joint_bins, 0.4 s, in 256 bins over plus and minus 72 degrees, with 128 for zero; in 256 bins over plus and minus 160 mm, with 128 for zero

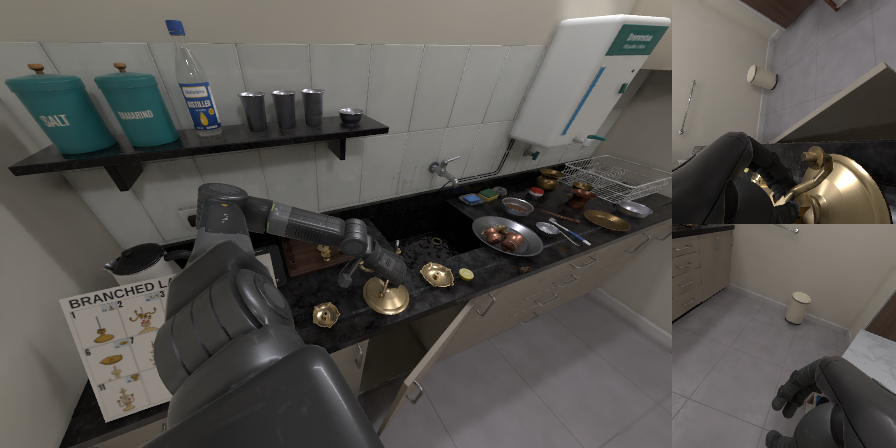R joints 87 123 -99 63 138 -69 -50, 96 -732 221, 9 32 -94, 96 -27 0, 19, tips 15 30 124, 23 64 125, 7 64 125, -10 40 66, -22 39 59. L joints 25 82 -48 117 67 -33 -30, 399 346 116, 33 24 -91, -50 86 5, 4, tips 14 -36 123, 22 -54 124, 7 -56 125, -10 -43 55, -22 -42 51. Torso joints 382. Base. Head 57 38. Camera 34 72 668, 43 66 -61, 84 -54 0

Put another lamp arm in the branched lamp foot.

128 128 128 128 128 128 128 51 128 128 128 128 128 128 128 128 128 128 128 128 128 128 128 128 128 128 128 128 128 128 9 126 146 135 130 116 132 128 121 131 128 128 128 128 128 128 128 128 128 128 128 128
